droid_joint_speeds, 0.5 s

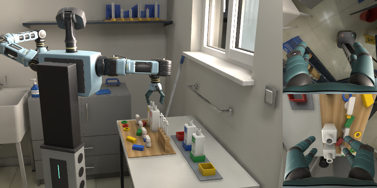R joints 84 74 -97 102 -94 77 90, 448 -371 217, 0 0 -100, -48 88 1, 71, tips 19 -44 131, 19 44 131, -19 44 131, -19 -44 131. L joints 28 112 -14 118 115 -95 111, 342 410 436, 0 0 -100, 0 -100 0, 112, tips 19 66 131, 19 -66 131, -19 -66 131, -19 66 131. Torso joints 832. Base. Camera -1424 -888 840, 91 30 -28, 31 -95 0

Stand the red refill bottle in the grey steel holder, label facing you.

[-0.16, -0.13, -0.16, -0.16, -0.10, -0.29, 0.03, 0.36, 0.000, 0.000, 0.000, 0.000, 0.000, 0.000, 0.000, 0.000, 0.000, 0.000, 0.000, 0.000, 0.00, 0.00, 0.00, 0.00, 0.00, 0.00, 0.00, 0.00, 0.000, 0.000, 0.000, 0.000, 0.000, 0.000, 0.000, 0.000, 0.000, 0.000, 0.000, 0.000, 0.000, 0.000, 0.000, 0.000]
